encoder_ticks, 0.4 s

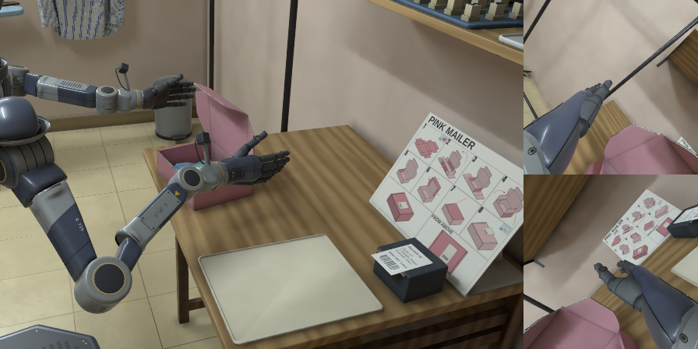R joints 66 51 -83 102 1 -24 137, 629 -203 971, 68 73 -7, 73 -68 0, 43, tips 72 78 93, 26 135 106, 4 136 117, -16 123 115, -35 102 102. L joints 65 74 -100 100 156 26 6, 635 203 968, 66 -75 -8, -75 -66 1, 30, tips 57 -103 74, 27 -144 97, 4 -153 102, -18 -145 98, -40 -123 85. Torso joints 464. Base. Camera -49 -1252 1596, 49 72 -49, 84 -54 5
2801,2630,1104,3204,2064,1772,3607,43,72,78,93,26,135,106,4,136,117,-16,123,115,-35,102,102,2785,2886,906,3180,3819,2342,2119,30,57,-103,74,27,-144,97,4,-153,102,-18,-145,98,-40,-123,85,464,0,0,2048

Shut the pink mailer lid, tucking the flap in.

2799,2634,1103,3204,2068,1768,3607,29,56,103,75,27,143,97,4,153,102,-18,145,97,-39,121,87,2783,2886,906,3179,3820,2343,2119,30,56,-104,74,27,-143,98,4,-153,102,-18,-145,97,-40,-123,86,464,0,0,2048
